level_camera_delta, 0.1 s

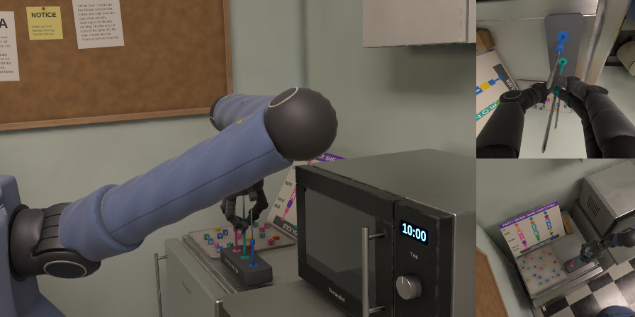R -1 446 1483, 1 90 43, -96 13 -24, 1, tips 0 -13 177, 15 6 176, -15 14 179. Base. Camera 597, -1 18 98, 100 5 0

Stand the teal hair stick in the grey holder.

R501501499500500500499t500506498i500500500m500490496 B500500500
